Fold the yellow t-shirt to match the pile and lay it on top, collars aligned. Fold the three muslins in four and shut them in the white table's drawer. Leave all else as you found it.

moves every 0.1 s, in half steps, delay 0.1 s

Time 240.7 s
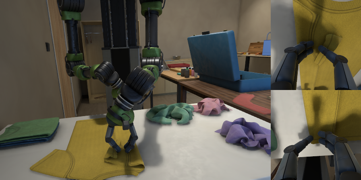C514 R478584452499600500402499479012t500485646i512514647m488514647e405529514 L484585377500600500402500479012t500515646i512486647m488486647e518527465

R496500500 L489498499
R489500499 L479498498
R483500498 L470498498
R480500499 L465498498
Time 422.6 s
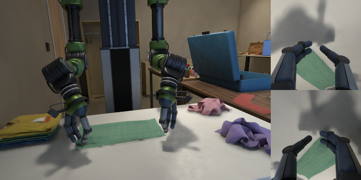C514 R448574378499600500417499556020t500481646i512518647m488518646e422516474 L526574394501600500449500414021t500519646i512482647m488482647e530517496

hold
hold
hold
hold
hold
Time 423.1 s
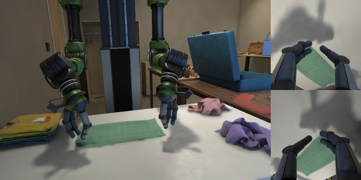C514 R448571378499600500416499554020t500481646i512518647m488518646e422516473 L526571394501600500447500415021t500519646i512482647m488482647e530517495

R501500512500490500500 L495498509500508500500
R500500522500482500500 L490500515500518500500
R500500531500474500500 L484500523500524500500
R498502535500472500500 L483502525500528500500
R499504538501470498500 L481504528502530501500
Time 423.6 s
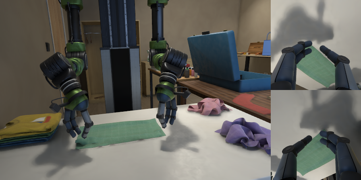C514 R448571381499600500411499546020t500481646i512518647m488518646e421516475 L524571396501600500440500420021t500519646i512482647m488482647e530517496

R497506541501468498500 L482506531501532503500
R498506544501466498500 L481508533501534503500
R497508546500466500500 L480510535500534500500
R498510548500464500500 L479510536500534500500
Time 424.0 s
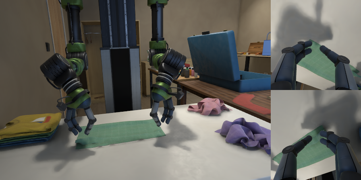C514 R448572388500600500404500528020t500481646i512518647m488518646e421517479 L521572401500600500425500434021t500519646i512482647m488482647e530517499

R497510550500464500500 L480512539500534500500
R496514556500466500500 L481514542500532500500
R495516558500472500500 L479516545500530500500
R495522563502474501500 L477520549502526501500
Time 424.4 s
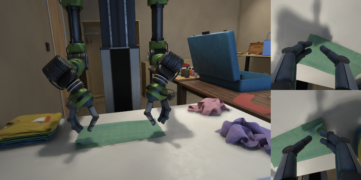C514 R447574397500600500400500506020t500481646i512518647m488518646e420517484 L517575407500600500413500451021t500519646i512482647m488482647e530517503

R494526560502478501500 L477524549501522503500
R495530549501480498500 L483528538499520502500
R497530532501482498500 L489530526500518500500
R499532511 L496532507500512500500
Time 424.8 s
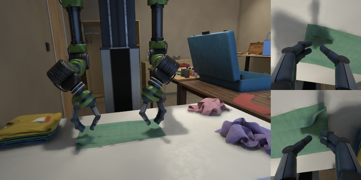C514 R447579407500600500400500491020t500481646i512518647m488518646e419517491 L513579416500600500407500464021t500519646i512482647m488482647e530516508

R503534495 L501532494
R503524490 L503524490
hold
hold
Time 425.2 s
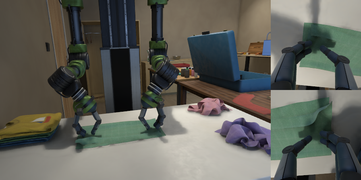C514 R447585407500600501401500486020t500481646i512518647m488518646e420517490 L513585415500600500405500469021t500519646i512482647m488482647e530516506

hold
hold
hold
R503500486 L505500487
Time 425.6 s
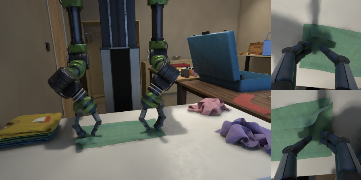C514 R447585407500600501401500486020t500481646i512518647m488518646e420517489 L513585415500600500405500469021t500519646i512482647m488482647e530516506

R507500470 L507498472
R508498457 L510498463
R508498453 L510498458
R508498453 L510500458
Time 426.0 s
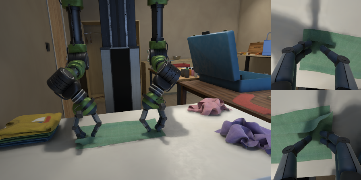C514 R448585403500600501401500486020t500481646i512518647m488518646e420517485 L514585411500600500405500469021t500519646i512482647m488482647e530517502

R510498454 L510498458
R509498455 L512498459
R509498455 L512498459
R507500456 L512498459
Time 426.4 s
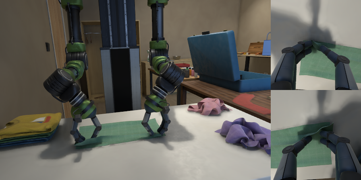C514 R449585394500600501401500486020t500481646i512518647m488518646e421517476 L516585404500600500405500469021t500519646i512482647m488482647e530517494

R508498457 L510498463
R507498461 L508498466
R507498465 L507498468
R506498471 L506498474
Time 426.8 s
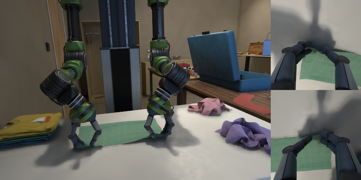C514 R451585386500600501401500486020t500481646i512518647m488518646e422515468 L518585396500600500405500469021t500519646i512482647m488482647e530517487

R504498475 L506498479
R503498481 L506498483
R503498486 L505498487
R502496492 L504496493
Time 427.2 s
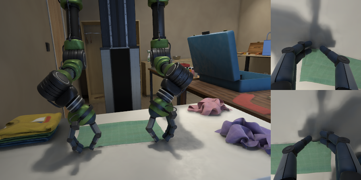C514 R452585381500600501401500486020t500481646i512518647m488518646e423514463 L519585392500600500405500469021t500519646i512482647m488482647e531517483

R501490494 L502490496
R499480497 L501480498
R499470497 L501470498
R498464499 L501464498
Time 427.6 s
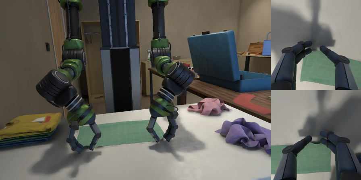C514 R452584379500600501401500486020t500481646i512518647m488518646e423514461 L520583390500600500405500469021t500519646i512482647m488482647e531517481

R500460500 L503460499
R499460502 L502460501
R500462500 L501462503
R499474502 L499474502
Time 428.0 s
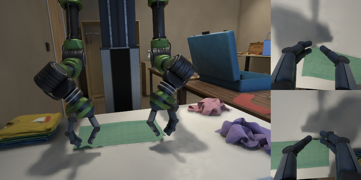C514 R452577379500600501401500486020t500481646i512518647m488518646e423514462 L520577390500600500405500469021t500519646i512482647m488482647e531517482

R499486502
hold
hold
hold
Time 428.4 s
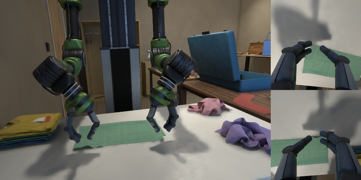C514 R452574379500600501401500486020t500481646i512518647m488518646e423514462 L520574390500600500405500469021t500519646i512482647m488482647e531517482

R518494509499498502500t500494500i500506500m500506500 L503492533500498500500t500506500i500494500m500494500
R534488517 L505488565500496500500
R552484526500496500500 L505484592500494500500
R559482530498496499500i500502500 L503484600500494500500
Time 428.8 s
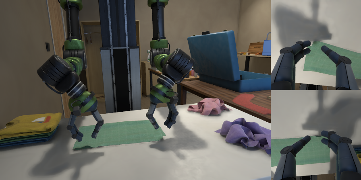C514 R455573380499600500401499485030t500476646i512523647m488523646e424514463 L521573396500600500405500468030t500524646i512477647m488477647e531517486

R564486533498496499500 L503486600500494500500
R569490533500496500500 L500490597500492500500
R575492534500496500500 L496494588500492500500
R581494535500496500500 L492496577500492500500
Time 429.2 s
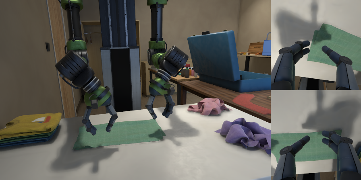C514 R467570386499600500401499483032t500475646i512524647m488524646e426515466 L521570414500600500407500464032t500525646i512476647m488476647e529517504

R585500536500496500500 L490500569500494500500
R588504538501496498500 L487502561500494500500
R590508539 L485508555500494500500
R590512539499498497500 L483512550
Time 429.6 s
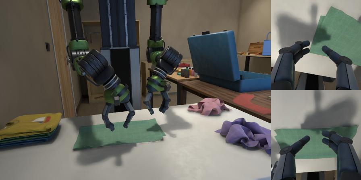C514 R483571392499600500402499480032t500475646i512524647m488524646e429515467 L519570426500600500408500460032t500525646i512476647m488476647e528514518

R591516537498498499500 L482518545500496500500
R591520537 L481520537500496500500
R587522536500496500500 L478522529500496500500
R584524534 L477524522500496500500
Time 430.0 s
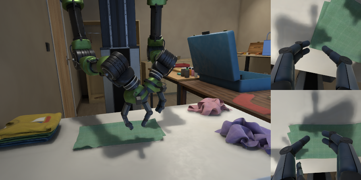C514 R499574399499600500402499479032t500475646i512524647m488524646e433514467 L516574433500600500410500457032t500525646i512476647m488476647e529511526

R580524532 L478524513500496500500
R572522530 L480524508500496500500
R547514522499498497500 L487516504
hold
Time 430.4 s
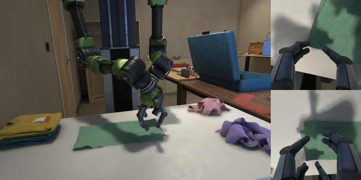C514 R513578404499600500402499478032t500475646i512524647m488524646e439513465 L512578435500600500411500455032t500525646i512476647m488476647e532510529

hold
L496500503
hold
R499502502
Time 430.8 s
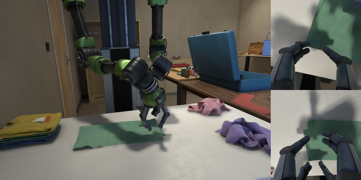C514 R515579405499600500403499477032t500475646i512524647m488524646e440512465 L512579436500600500411500455032t500525646i512476647m488476647e532510529

R497512501 L497510501500504500500
R496522503501502498500 L496522500500508500500
R495530502 L496532500500510500500
R495530502 L496532500500510500500
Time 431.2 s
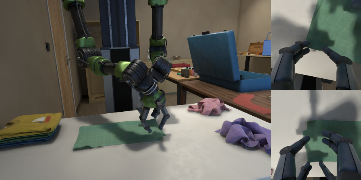C514 R515581405500600500402500478032t500475646i512524647m488524646e440512465 L511581435500600500409500458032t500525646i512476647m488476647e532510528

R495522502 L496522500
hold
hold
hold
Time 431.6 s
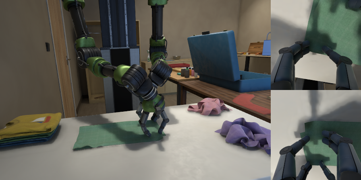C514 R514585405500600500402500478032t500475646i512524647m488524646e440512464 L511585435500600500408500461032t500525646i512476647m488476647e532511526

hold
R499500502 L499502502
R499504502 L499504502
R499504502 L499504502
R499506502 L499504502
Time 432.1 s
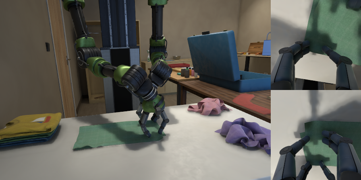C514 R514586405500600500402500478032t500475646i512524647m488524646e440512464 L511586435500600500408500461032t500525646i512476647m488476647e532511526

R499506502 L499504502
R499506502 L499504502
L499504502
Rt500499500
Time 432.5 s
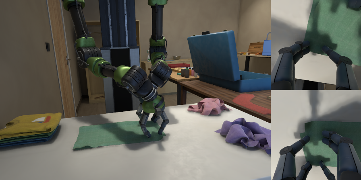C514 R514586405500600500402500478032t500475646i512524647m488524646e440512464 L511586435500600500408500461032t500525646i512476646m488476646e532511526

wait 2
R496506503t500505500i500495500m500496500 L497504501t500495500i500504500m500505500
R493504501 L494504499
R491504500m500496500 L492504498t500495500i500504500
R489504499t500505500i500496500m500496500 L492504498t500495500i500504500m500504500
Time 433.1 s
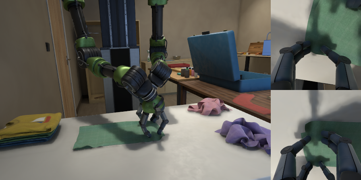C514 R514586405500600500402500478025t500479645i512521646m488521646e440512464 L510586435500600500408500461025t500521646i512478646m488480646e532511526

R488504501i500496500m500496500 L492504498t500495500i500504500m500504500
R487506500t500504500i500496500m500496500 L490504497t500495500m500504500
Rt500504500i500496500m500496500 L491504500t500495500i500504500m500504500
Rt500504500i500496500m500496500 Lt500495500m500504500
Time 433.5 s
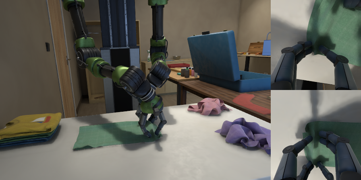C514 R512586405501600500402501478015t500483645i512516646m488516646e439512465 L509586434500600500408500461016t500515645i512482646m488484646e533511525

R495504502t500504501i500496501m500496501 L497504501t500495500i500504500m500504500
R495506502t500504501m500496501 Lt500495500m500504500
Rt500504500i500496500m500496500 Lt500495500i500504500m500504500
Rt500505500i500495500m500494500 Lt500495500i500504501m500504501
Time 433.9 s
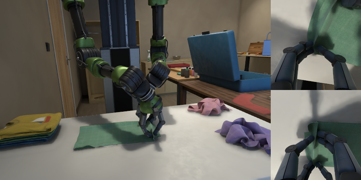C514 R512586404501600500402501478007t500488646i512512647m488512647e439512465 L508586434500600500408500461006t500510645i512485646m488488646e534511525

R496506503t500505500i500495500 Lt500495500m500504501
Rt500501500i500495500m500494500 Lt500495500i500504500m500505500
Rt500500499i500494499m500498499 Li500505500m500506500
R496506503i500493499m500499499 Lt500499499i500506500m500501499
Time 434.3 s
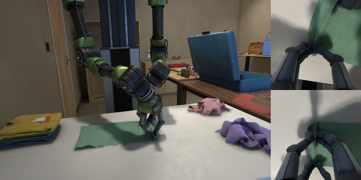C514 R512586404501600500402501478004t500489646i512509648m488510648e439512465 L508586434500600500408500461001t500507647i512488647m488490647e534511525

Ri500493499 Li500506500
Rt500505498i500496498m500495498 Li500504499m500501499
Rt500514494i500490495m500489495 L499504502t500488495i500507497m500509497
Rt500522488i500485491m500483492 Lt500479489i500514493m500516493
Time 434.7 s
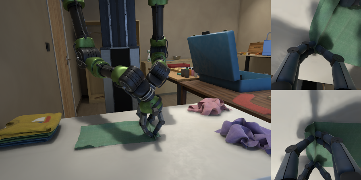C514 R512586404500600500402500478001t500488646i512506647m488508646e439513465 L508586434500600500408500461000t500508646i512491647m488490647e534511525

Rt500524486i500482490m500483491 Lt500474485i500519490m500521490
Rt500523487m500484492
Ri500484492
hold
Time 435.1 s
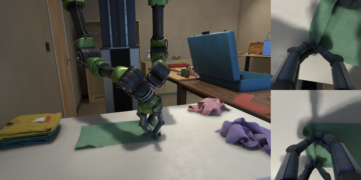C514 R512586405500600500402500478000t500492644i512504645m488505645e439513465 L508586434500600500408500461000t500506645i512492646m488491647e534512525

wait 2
R495486502501500498500 L495488502501500498500
R491470500502500496500 L490474502502500496500
R487458498501502494500t500521489 L488462501500500496500
R487454498501502494500 L486458502501502494500
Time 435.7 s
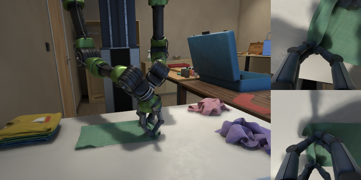C514 R511584405501600501402501478000t500492644i512504645m488505645e438513465 L508584434501600500408501461000t500504645i512493646m488492647e534512525

R487454500501502494500 L486456502
R487458498501502494500 L487458500501500494500
R492470498 L493472501
L495486502501500498500
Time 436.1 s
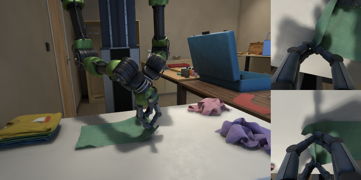C514 R509576404505600501402506479000t500492644i512504645m488505645e435514467 L506577434504600501408504461000t500504645i512493646m488492647e537511524

hold
hold
hold
R491484500500500496500 L490484502501500498500
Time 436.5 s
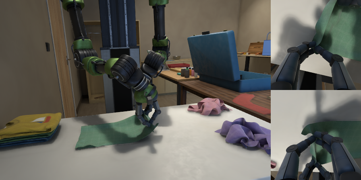C514 R509575404506600502402506480000t500492644i512504645m488505645e435514468 L505575434505600501408505461000t500504645i512493646m488492647e537512524

R483468498502500492500 L480468499502500496500
R473458495502502487500 L472458497501502494500
R469456495503502486500 L469456495502502492500
R464456495503502486500 L464456495502502492500
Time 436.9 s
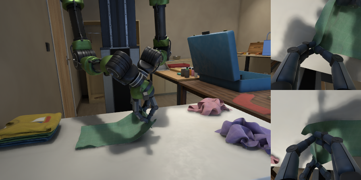C514 R506570404511599502403512480000t500492644i512504645m488505645e433515469 L502570433507600502408508462000t500504645i512493646m488492647e539512522

R462458496503500486500 L461458493502500492500
R458462494503502486500 L456462493502500492500
R454466494504502484500 L453466492502502492500
R447470493506502483500 L446468492503504490500
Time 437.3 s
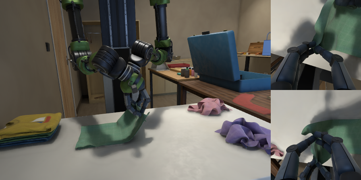C514 R499562402520598504404521482000t500492644i512504645m488505645e429516472 L495562431513599503408513463000t500504645i512493646m488492647e540514515

R444472491506502483500 L439472491503504490500
R437476491505504482500 L433474490504504488500
R433480490506504480500 L431478490505504489500
R433488490506504480500 L431486490505504489500
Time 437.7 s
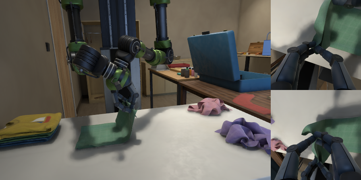C514 R489558401531595507407532484000t500492644i512504645m488505645e425516474 L485558430520598504408520465000t500504645i512493646m488492647e538516505

R433496490506504480500 L431494490503504490500
R433508490506504480500 L431508490503504490500
R433518490507504481500 L431518490503504490500
R435528491507502481500 L433526490505504491500
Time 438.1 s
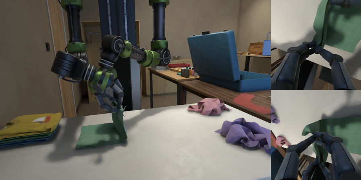C514 R477557399543590509411544488000t500492644i512504645m488505645e422517476 L472557427526596506409527468000t500504645i512493646m488492647e531517494

R437534491507502481500 L435532491504506493500
R442536491505502482500 L441536492504506493500
R446538492505502482500 L445538494504504493500
R452540493505502487500 L451538495504504493500
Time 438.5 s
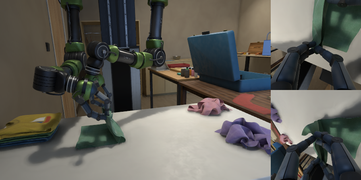C514 R466563397554583512417555491000t500492644i512504645m488505645e420516475 L461563425532594508410533472000t500504645i512493646m488492647e523517485

R455540495504502488500 L455540495503504495500
R461542493503502490500 L460542495501504494500
R464544495503502490500 L463544497501502494500
R469546495503502490500 L468544497501502494500
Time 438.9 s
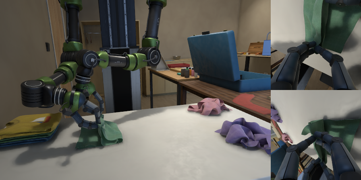C514 R458571395561578514422562494000t500492644i512504645m488505645e418516471 L453571424537593509411538474000t500504645i512493646m488492647e515515480

R471546496503500490500 L471544496502502496500
R474544498502500492500 L474544498502502496500
R479540498503500495500 L479542498502502496500
R487526500502500496500 L487528500
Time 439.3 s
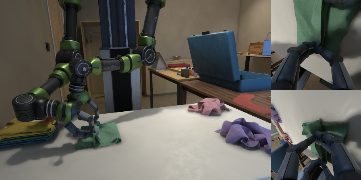C514 R453579395566574515426567495000t500492644i512504645m488505645e416514464 L447579423540591509412541476000t500504645i512493646m488492647e509513476

hold
R501502503
hold
hold
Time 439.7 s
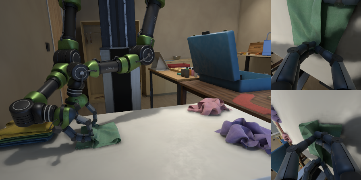C514 R451582394567573515427568495000t500492644i512504645m488505645e415513461 L446582423541591510412542476000t500504645i512493646m488492647e507512474

hold
hold
R503500499
hold
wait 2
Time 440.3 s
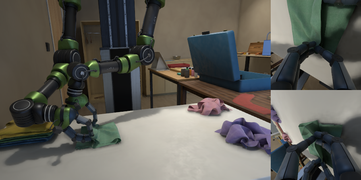C514 R452582394567573515427568495000t500492644i512504645m488505645e415513461 L446582423541591510412542476000t500504645i512493646m488492647e507513474

Rt500518490i500487493m500487494 L503500504t500481489i500515493m500517492
Rt500506496i500498497m500498498 L504500502t500494495i500505497m500506496
Rt500493501i500510501m500510501 Lt500510500i500493500m500494499
Rt500487502i500514502m500514502 Lt500516501i500488501m500489500
Rt500486503i500515502m500515502 Lt500517502i500487501m500488501
R503498504t500492501i500508501m500508501 Lt500509501i500492501m500493501
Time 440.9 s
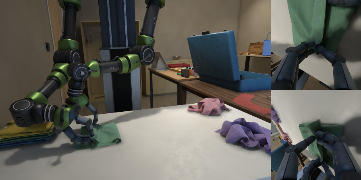C514 R452582394567573515427568495008t500487644i512511646m488512646e415513461 L446582423541591510412542476008t500512644i512488646m488488646e507513474

Rt500498500m500502500 Li500498500
Lt500499500
hold
hold
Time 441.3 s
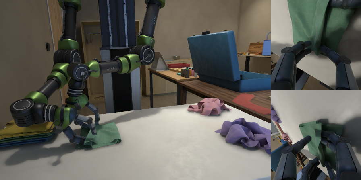C514 R452582394567573515427568495023t500479645i512519647m488519647e415513461 L446582423541591510412542476023t500521645i512481647m488481646e507513474

R501498503
L502498501
hold
hold
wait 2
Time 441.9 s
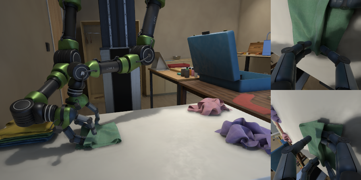C514 R452582394567573515427568495023t500480645i512519647m488519647e415513461 L446582423541591510412542476022t500520645i512481647m488481646e507513474

hold
R491496500497500510500 L491496500498500504500
R482492495494500520500 L483494498496498507500
R480486494493500528500 L479490498496498512500
R487484495492498529500 L485488499495496515500
R498482499491496531500 L496486503495496518500
